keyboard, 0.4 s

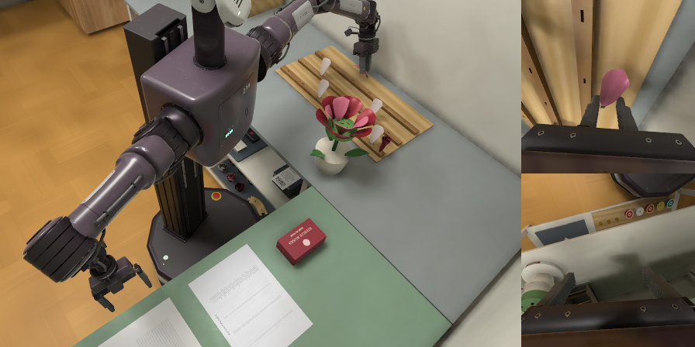R -292 1138 367, 36 91 -22, 82 -19 54, 110. L 520 1012 1302, 17 92 -34, 76 10 64, 26. Base. Camera 1822, 6 81 59, 100 -8 0

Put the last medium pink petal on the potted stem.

L> d6 r6 s8 q2 l1 x5
